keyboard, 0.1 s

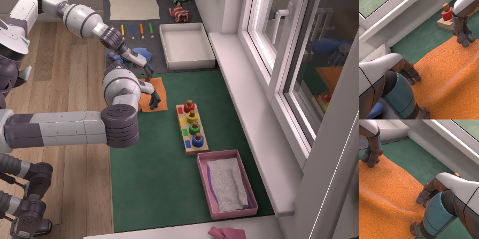R -113 1266 1415, -1 100 0, 96 1 27, 50, tips 21 24 153, 30 94 154, 6 94 154. L -155 1266 1611, 0 100 0, -100 0 -6, 72, tips 21 -12 153, 30 -104 155, 6 -105 154. Base. Camera 1287, 3 69 72, 100 -4 0

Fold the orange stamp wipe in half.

R> x6 thumb 1 3 0 L> a1 x10 index 0 1 0
